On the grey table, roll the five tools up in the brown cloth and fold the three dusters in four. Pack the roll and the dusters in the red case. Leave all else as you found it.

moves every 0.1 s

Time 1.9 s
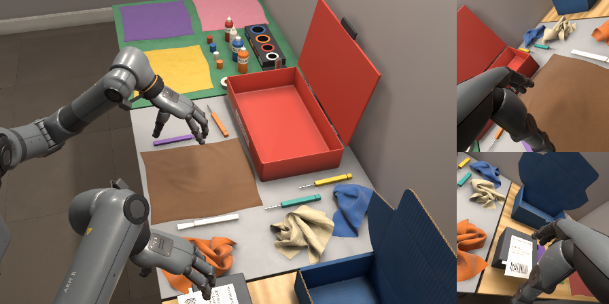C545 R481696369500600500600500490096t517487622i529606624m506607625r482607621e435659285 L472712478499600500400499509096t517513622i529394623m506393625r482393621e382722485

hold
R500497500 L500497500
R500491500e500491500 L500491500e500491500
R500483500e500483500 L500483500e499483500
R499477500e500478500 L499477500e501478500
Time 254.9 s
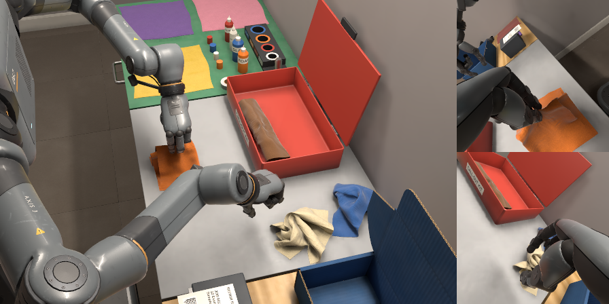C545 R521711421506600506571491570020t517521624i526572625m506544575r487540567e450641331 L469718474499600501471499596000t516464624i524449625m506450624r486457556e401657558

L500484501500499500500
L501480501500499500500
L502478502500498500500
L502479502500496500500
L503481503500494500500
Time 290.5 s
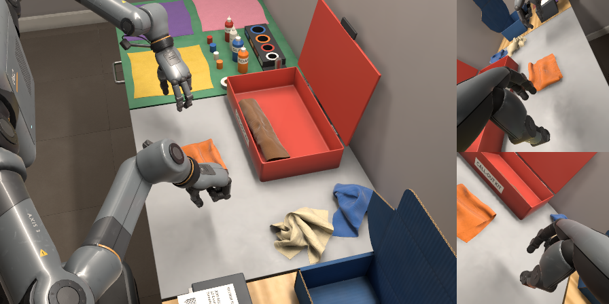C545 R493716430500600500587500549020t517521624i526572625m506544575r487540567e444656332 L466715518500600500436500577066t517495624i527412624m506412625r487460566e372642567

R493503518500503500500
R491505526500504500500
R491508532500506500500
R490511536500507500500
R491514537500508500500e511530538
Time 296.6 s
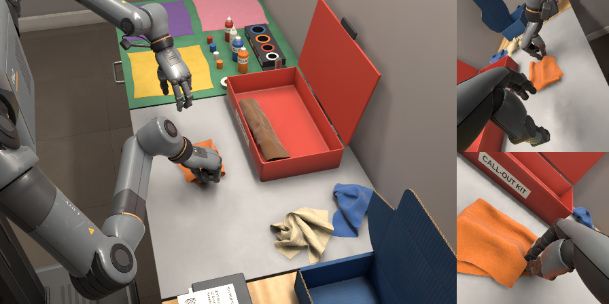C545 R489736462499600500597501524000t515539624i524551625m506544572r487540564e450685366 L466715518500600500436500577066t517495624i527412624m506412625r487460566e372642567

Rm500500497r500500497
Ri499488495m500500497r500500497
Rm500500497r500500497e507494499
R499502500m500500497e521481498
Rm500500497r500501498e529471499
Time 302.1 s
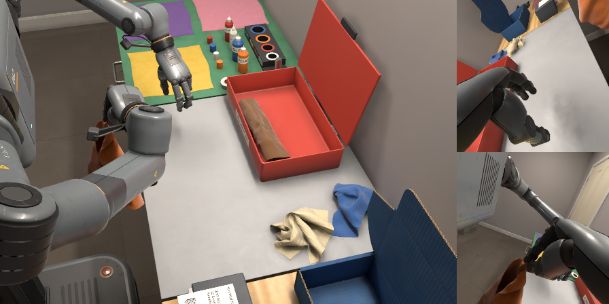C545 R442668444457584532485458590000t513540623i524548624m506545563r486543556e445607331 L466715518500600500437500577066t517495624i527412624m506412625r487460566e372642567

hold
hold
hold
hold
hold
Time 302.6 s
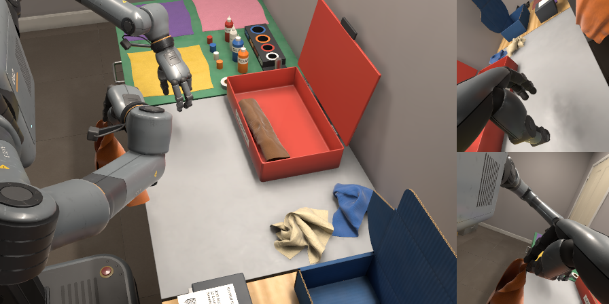C545 R442668444456584532485458590000t513540623i524548624m506545563r486543556e445607331 L466715518500600500437500577066t517495624i527412624m506412625r487460566e372642567

hold
hold
hold
hold
hold
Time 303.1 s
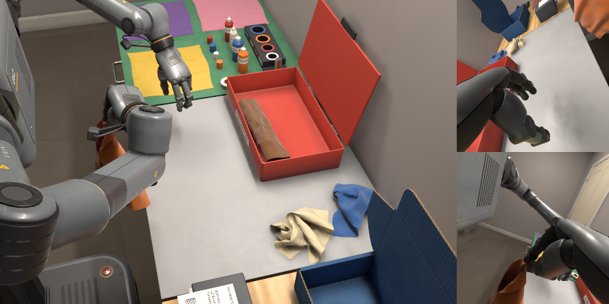C545 R442668444456584532485458590000t513540623i524548624m506545563r486543556e445607331 L466715518500600500437500577066t517495624i527412624m506412625r487460566e372642567

hold
hold
hold
hold
hold
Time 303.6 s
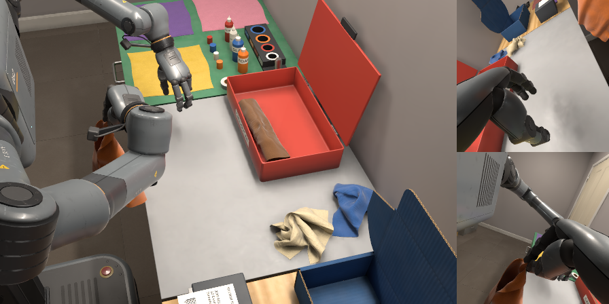C545 R442668444456584532485458590000t513540623i524548624m506545563r486543556e445607331 L466715518500600500437500577066t517495624i527412624m506412625r487460566e372642567

hold
hold
hold
hold
hold
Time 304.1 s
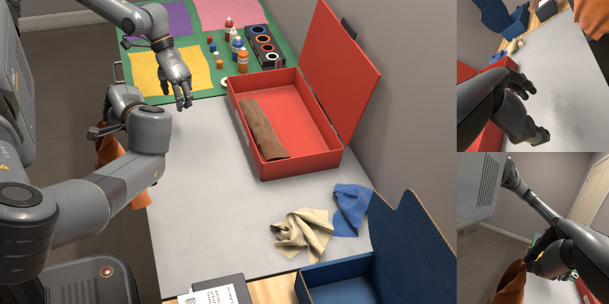C545 R442668444456584532485458590000t513540623i524548624m506545563r486543556e445607331 L466715518500600500437500577066t517495624i527412624m506412625r487460566e372642567

hold
hold
hold
hold
hold
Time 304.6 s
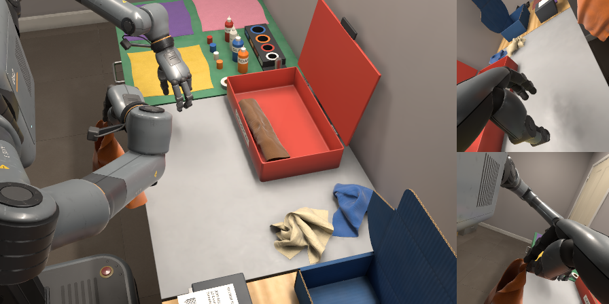C545 R442668444456584532485458590000t513540623i524548624m506545563r486543556e445607331 L466715518500600500437500577066t517495624i527412624m506412625r487460566e372642567

hold
hold
hold
hold
hold
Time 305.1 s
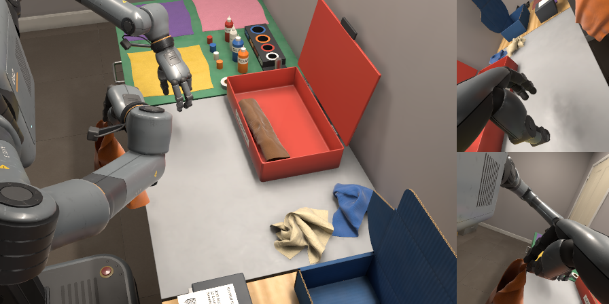C545 R442668444456584532485458590000t513540623i524548624m506545563r486543556e445607331 L466715518500600500437500577066t517495624i527412624m506412625r487460566e372642567

hold
hold
hold
hold
hold
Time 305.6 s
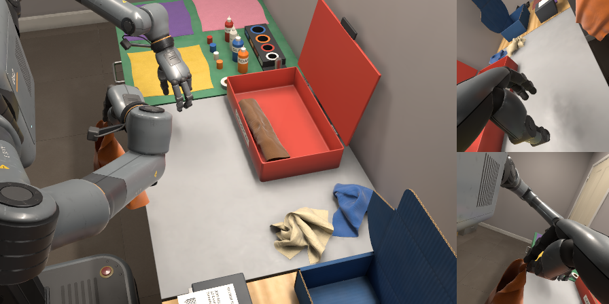C545 R442668444456584532485458590000t513540623i524548624m506545563r486543556e445607331 L466715518500600500437500577066t517495624i527412624m506412625r487460566e372642567

hold
hold
hold
hold
R499502499
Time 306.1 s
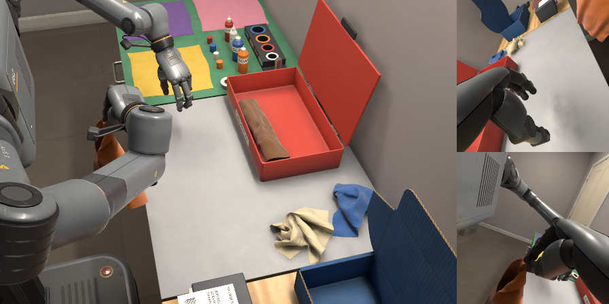C545 R442668444456584532485458590000t513540623i524548624m506545563r486543556e445607331 L466715518500600500437500577066t517495624i527412624m506412625r487460566e372642567

R496506499
R492511498499500499500e500507498
R490516498498500499500e501508497
R490521497497500500500e505507501
R491524498496500499500e508507503
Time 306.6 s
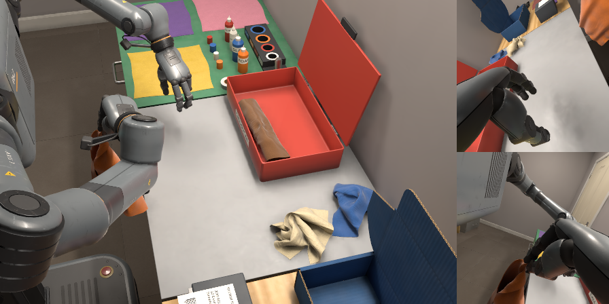C545 R438676443457585530485461591000t513541623i524548624m506545563r486543556e446610331 L466715518500600500437500577066t517495624i527412624m506412625r487460566e372642567

R495526499496500498500
R498527500496500497500
R500527500497500497500
R500527501497499497500e514512507
R500528501496499496500
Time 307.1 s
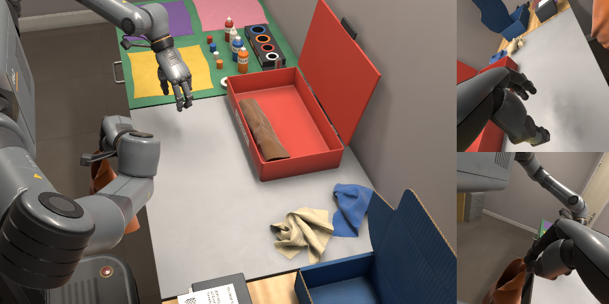C545 R436691443461589524483467593000t513541623i524548624m506545563r486543556e453615334 L466715518500600500437500577066t517495624i527412624m506412625r487460566e372642567

R501527501496500496500
R501527501497500496500
R500527500497500497500
R500527500496500497500
R500527501496500496500
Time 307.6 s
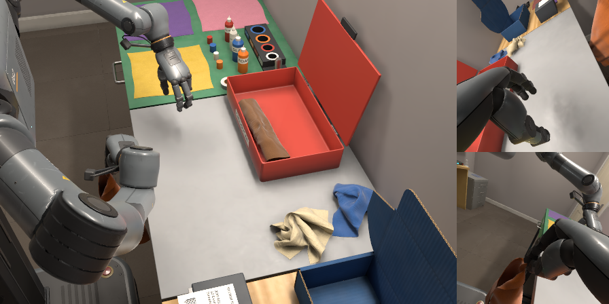C545 R437707443467593517480475595000t513541623i524549624m506545563r486543556e460621339 L466715518500600500437500577066t517495624i527412624m506412625r487460566e372642567

R501528501497500495500
R502527501497499494500
R505526502496499492500
R508525503496500491500
R512522503496500490500
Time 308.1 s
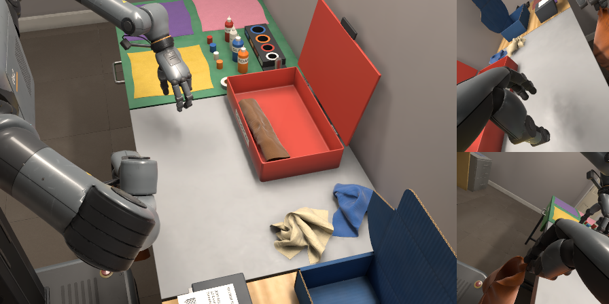C545 R439722444479597511477484596000t513541623i524549624m506545563r486543556e467627347 L466715518500600500437500577066t517495624i527412624m506412625r487460566e372642567

R515519503496500490500
R520513502496501491500
R524507500496501493500
R525503496496501494500
R526502494497502495500
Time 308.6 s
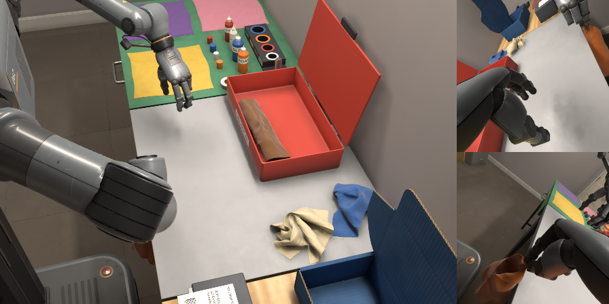C545 R451729444494600503476495597000t513541623i524549624m506545563r486543556e472623355 L466715518500600500437500577066t517495624i527412624m506412625r487460566e372642567

R526501493498502496500
R526501492498502496500
R526500492498502497500
R527500492499503498500
R527500491499503499500
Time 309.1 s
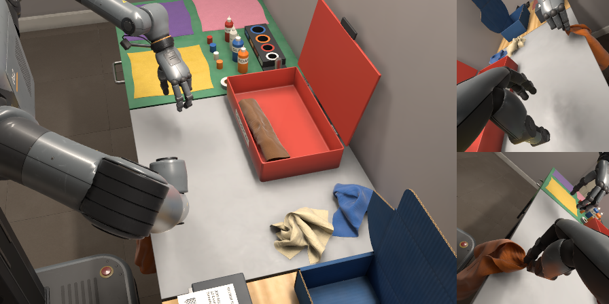C545 R466729440500600500480500598000t513541623i524549624m506545563r486543556e471620353 L466715518500600500437500577066t517495624i527412624m506412625r487460566e372642567

R527500490500503500500
R526500490500504500500
R525500490500504500500
R523500490500503500500
R520500492500502500500
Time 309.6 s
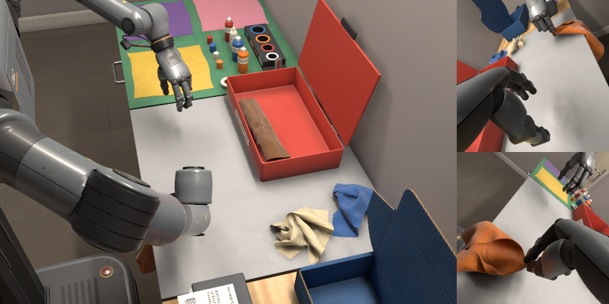C545 R480729434500600500487500599000t513541623i524549624m506545563r486543556e468621349 L466715518500600500437500577066t517495624i527412624m506412625r487460566e372642567

R514500494500502500500
R508499496
hold
R501500500
hold
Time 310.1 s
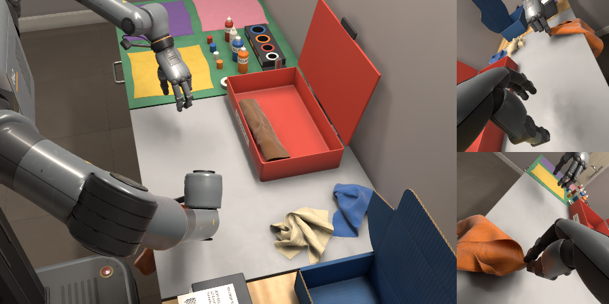C545 R485729432500600500489500599000t513541623i524549624m506545563r486543556e468622348 L466715518500600500437500577066t517495624i527412624m506412625r487460566e372642567

hold
hold
hold
hold
hold
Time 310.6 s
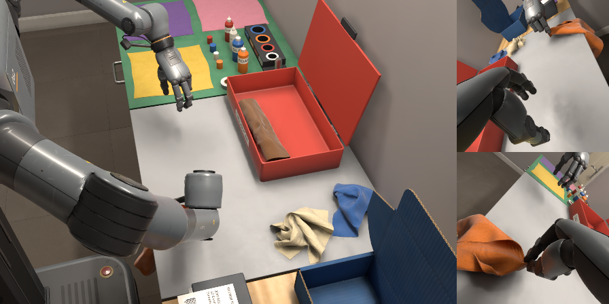C545 R485729432500600500488500599000t513541623i524549624m506545563r486543556e468622348 L466715518500600500437500577066t517495624i527412624m506412625r487460566e372642567

Lt500501500i500499501m500501500
Lt500505500i500494501m500515495
Lt500511500i501489501m500531481
Lt500515499i501489500m500539460
Lt500513498i501490498m500527459
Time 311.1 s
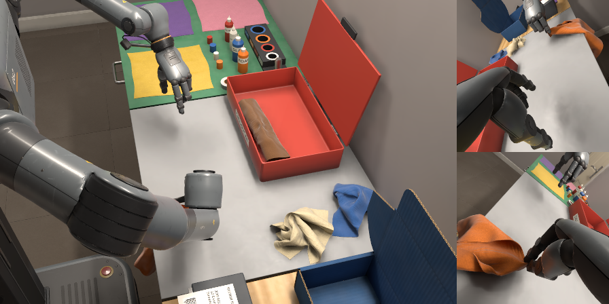C545 R485729432500600500488500599000t513541623i524549624m506545563r486543556e468622348 L466715518500600500437500577067t516506624i528400625m506445603r487460566e372642567

Lm500511473
hold
Lm500500496
hold
Lm500500499
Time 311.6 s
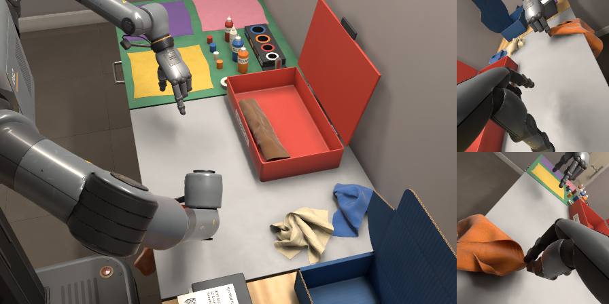C545 R485729432500600500488500599000t513541623i524549624m506545563r486543556e468622348 L466715518500600500437500577071t516513622i529395624m506456575r487460566e372642567

hold
Lt501497501i500503501
L500500496t500491502i499508501
L501500491500501500500t500489502i499511501
L502500484500503500500t500489501i499512500
L503500477500504500500t500489500i499511500
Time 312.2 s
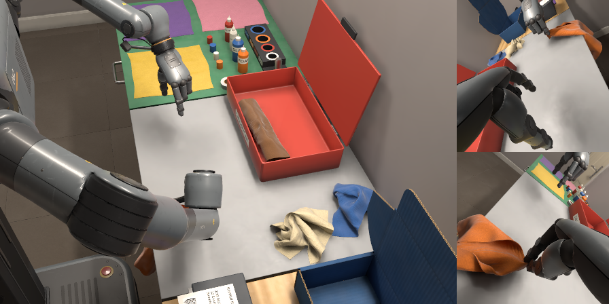C545 R485729432500600500488500599000t513541623i524549624m506545563r486543556e468622348 L466715514500600500438500579054t517502624i528407625m506456575r487460566e374644567

L503500472500505500500t500490500i499511500
L503501469500506500500t500490500i499512500
L502501468500506500500t500490500i499511500
L501501468500506500500t500491500i499512500
L500502467500506500500t500492500i499512500
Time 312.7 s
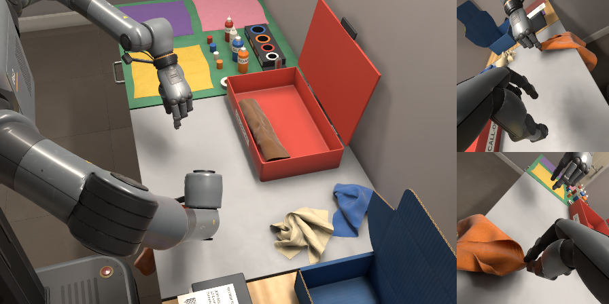C545 R485729432500600500488500599000t513541623i524549624m506545563r486543556e468622348 L468715497499600500447500585029t517486624i526425625m506456575r487460566e382653564

L499503467500505500500t500493500i499508500
L498503468500504500500t500492500i499506500
L497504469500504499500t500490500
L495506469500504499500t500497499i499506499
L494507469499504500500t500498500i500501500
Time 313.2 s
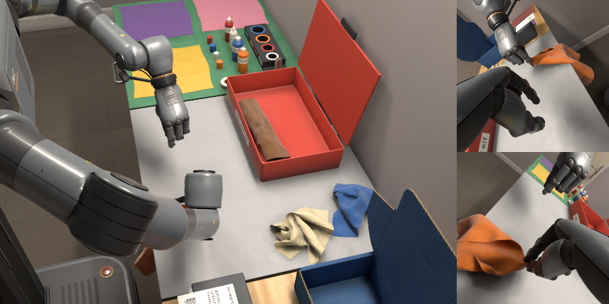C545 R485729432500600500488500599000t513541623i524549624m506545563r486543556e468622348 L466718480500600500455500589012t517474624i525436625m506456575r487460566e390662559

L494507473499503500500t500498499i500501499
L495507478500502500500t501494499i500504499m500500499r500499499
L496505485500502500500t500497500i500499500m500501500r500500501
L497502491r500500501
L498501496m500500501
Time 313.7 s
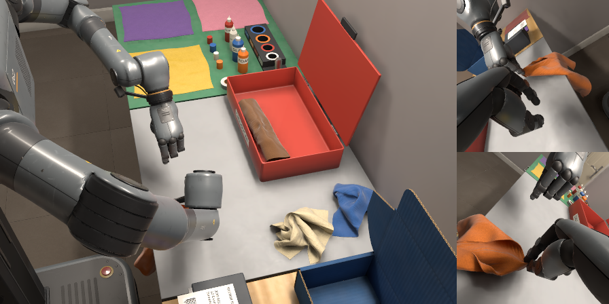C545 R485729432500600500488500599000t513541623i524549624m506545563r486543556e468622348 L464721469500600500459500591008t517471623i525437625m506457575r487460567e394668555

hold
hold
hold
Lt506498500i501494501m500500501
Lt530484496i502478501m500498517r500500508
Lt547466484i505447491m500466546r500488536
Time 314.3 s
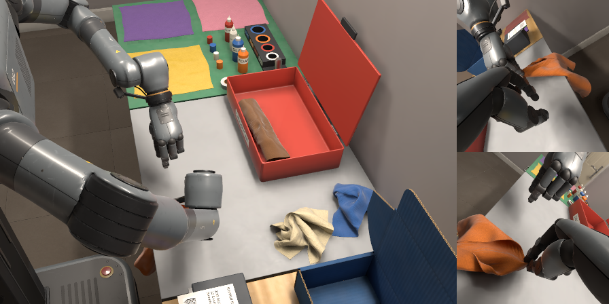C545 R485729432500600500488500599000t513541623i524549624m506545563r486543556e468622348 L464721469500600500459500591008t538463623i526421626m506456588r487461573e394668555

Lt543451468i507435477m500414539r496445551
Lt516445458i505452476m500398505r492403523
Lt489456466m500428478r492415495
Lt488477482i501493493m500481489
Lt492493495i500500501m500499499r499487490
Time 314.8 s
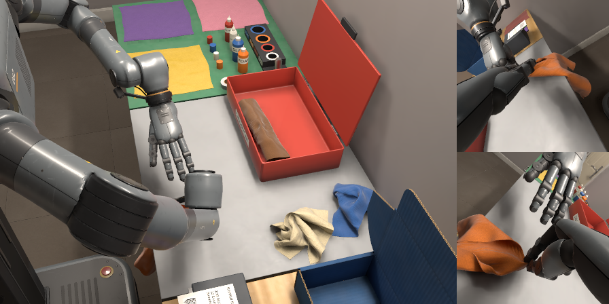C545 R485729432500600500488500599000t513541623i524549624m506545563r486543556e468622348 L464721469500600500459500591025t561399575i533362601m506354608r479362603e394668555

Lt499508506i497523518m500522514r500504503
Lt494522512i494556527m500572511r505546518
Lt483535511i492577519m500592481r508587499
Lt471543502i494564504m500571456r507584461
Lt471537495r503548449
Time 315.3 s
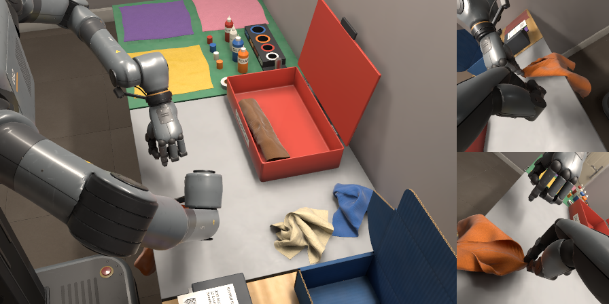C545 R485729432500600500488500599000t513541623i524549624m506545563r486543556e468622348 L464721469500600500459500591000t538440587i524444626m506453588r487456587e394668555

Lt482522496i499515496
Lt490509495m500502493
Lt490503496i500498501m500501495r500500496
L500499498500500499500t496501498i500499501m500500496
L500499496501501498500t499501499i500499500r500500499
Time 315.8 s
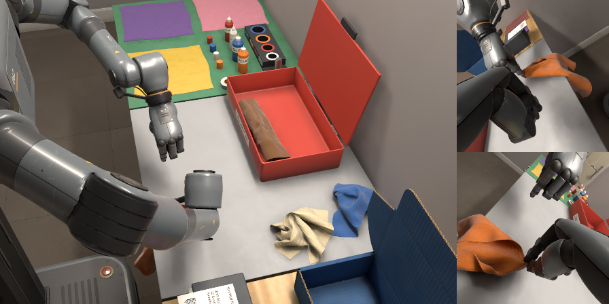C545 R485729432500600500488500599000t513541623i524549624m506545563r486543556e468622348 L464721468501600500459500591000t524456582i524450625m506456575r487460567e394668555

L499499491502502496500t499500498i500502499
L498498485502503494500i500502499
L498499481503504492500i500499500
L498499478503505490500t500499499i500499500
L499499476503505489500
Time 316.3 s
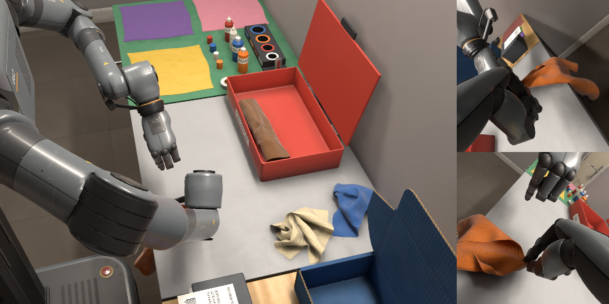C545 R485729432500600500488500599000t513541623i524549624m506545563r486543556e468622348 L464720459515599505466501594000t524457581i523453624m506456575r487460567e396673551

L499499476504505489500
L500500476504505489500
L500500476503505490500
L501500476503504491500
L502500476502503493500
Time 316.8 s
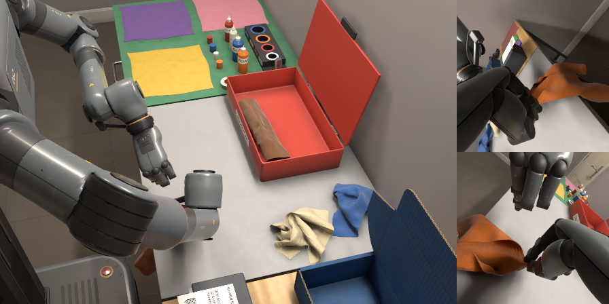C545 R485729432500600500488500599000t513541623i524549624m506545563r486543556e468622348 L465720445534594509474500597000t524457581i523453624m506456575r487460567e400681542

L503501476501502496500
L503502477
L504504478
L504504477
L504506478
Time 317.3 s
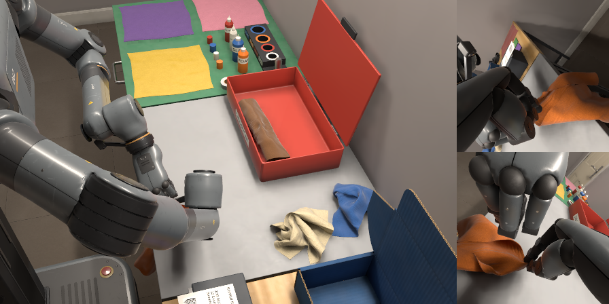C545 R485729432500600500488500599000t513541623i524549624m506545563r486543556e468622348 L467722432536593509475500597000t524457581i523453624m506456575r487460567e406686532

L504509480
L503514484
L501519491
L500521497
L500520500
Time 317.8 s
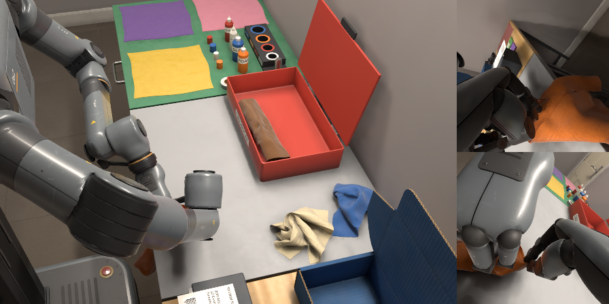C545 R485729432500600500488500599000t513541623i524549624m506545563r486543556e468622348 L469731427536593509475500597000t524457581i523453624m506456575r487460567e407689525

L500515500
L500510500
L500505500
hold
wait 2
L499500501
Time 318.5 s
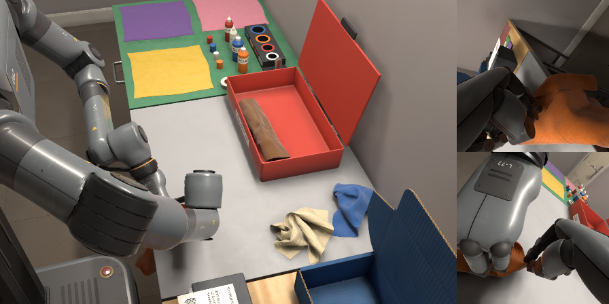C545 R485729432500600500488500599000t513541623i524549624m506545563r486543556e468622348 L469735427536593509475500597000t524457581i523453624m506456575r487460567e406690524

L499500503
L498501507
L498501510
L497501513
L496500514
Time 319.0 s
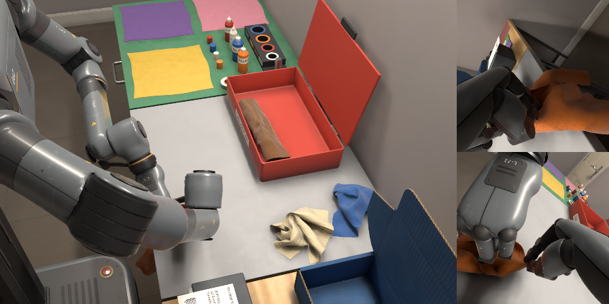C545 R485729432500600500488500599000t513541623i524549624m506545563r486543556e468622348 L467735432536593509475500597000t524457581i523453624m506456575r487460567e404689528

L496500515
L496500514
L496500514
L496500514
L496500514
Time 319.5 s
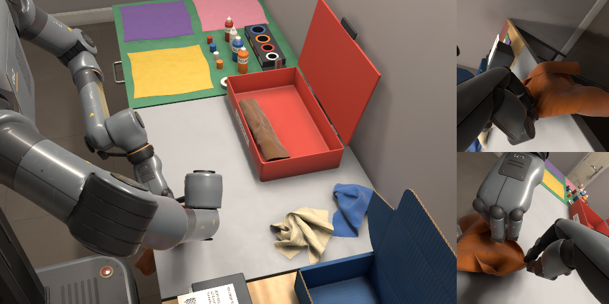C545 R485729432500600500488500599000t513541623i524549624m506545563r486543556e468622348 L465735440536593509475500597000t524457581i523453624m506456575r487460567e399687535

L496500514
L496500514
L496500514
L496500514
L496500514
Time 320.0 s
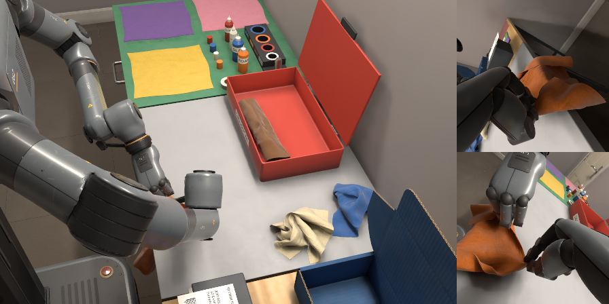C545 R485729432500600500488500599000t513541623i524549624m506545563r486543556e468622348 L463735447536593509475500597000t524457581i523453624m506456575r487460567e395684541

L495500514
L495501514
L495500514
L495500514
L495500514
